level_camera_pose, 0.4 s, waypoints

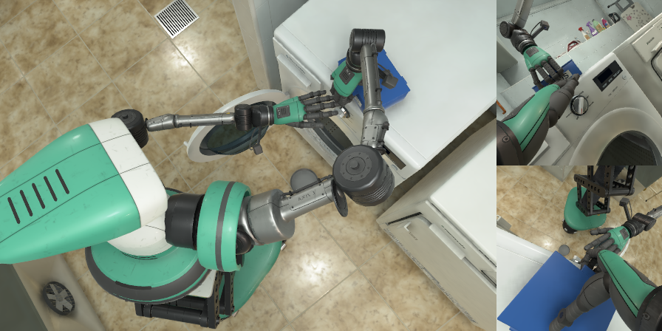R 160 1017 436, 42 88 21, -75 47 -47, 85, tips 30 -33 112, 23 66 96, 5 68 102, -13 63 96, -48 72 109. L 38 1124 388, 67 74 7, -74 67 -7, 28, tips 56 -104 74, 27 -140 101, 4 -153 102, -18 -145 98, -40 -123 85. Camera 1904, -14 97 22, 99 15 0
R540754359542588521425547453085t500500500i500500500m500500500r500500500l500500500 L509781347567574507426567493028t500500500i500500500m500500500r500500500l500500500

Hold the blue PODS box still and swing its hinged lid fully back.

R541754359542589521425546453085t505499499r500501500 Lt500500501i500497496l500501501
